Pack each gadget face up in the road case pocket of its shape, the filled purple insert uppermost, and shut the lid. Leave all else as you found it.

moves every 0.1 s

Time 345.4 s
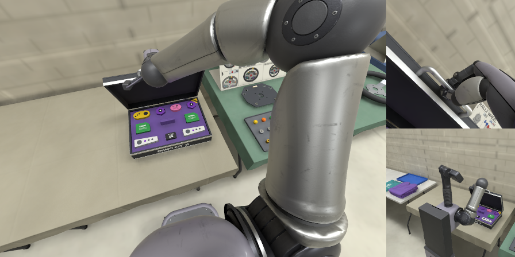C557 R464587364488588546478453585000t513535603i518541605m503538603r490541602e529520290 E486557

R516527435494500498500e513491489
R516532437495500498500m501497498e508495494
R515537440496500498500
R514542443496500499500t505527485
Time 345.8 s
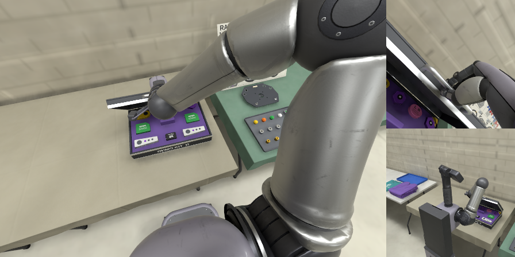C557 R469599344489591540477458588000t513535603i518541605m503538602r489541601e532518287 E486557

R513547446497500499500m502496498
R512551450
R511556455
R509559459t504527485i497481491
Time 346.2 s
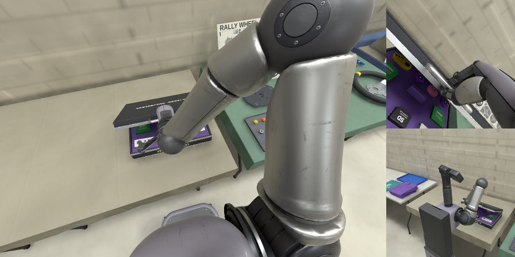C557 R472613331490592539477460589000t514536603i518542605m505538603r489542602e526523293 E486557

R508562465
R506562470501500500500i497479489
R505558476i497478488e459557523
R503550481502499500500e466554518
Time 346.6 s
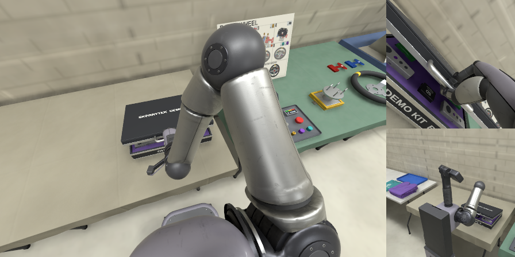C557 R475636321490591539478459589000t514537603i518543606m506538603r489541601e511538302 E486557

R502539486
R501529489501499500500
R501522491t503526485i498479490r501499500e490528506
R500517492e496525507
